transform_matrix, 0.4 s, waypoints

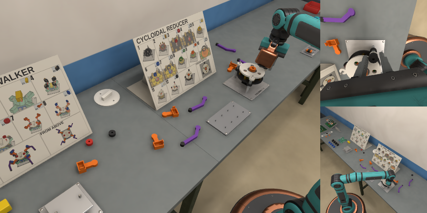R 607 -132 106, 0 -1 -100, -84 -54 0, 32. Base. Camera -38 772 741, 63 -36 -69, -43 -90 7
matrix: 0.537 -0.843 -0.002 0.607 -0.843 -0.537 -0.006 -0.132 0.004 0.005 -1.000 0.106; gripper: 0.032
base: 0.000 0.000 0.000

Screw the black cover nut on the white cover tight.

matrix: 0.365 -0.931 -0.003 0.608 -0.931 -0.365 -0.005 -0.132 0.004 0.005 -1.000 0.106; gripper: 0.000
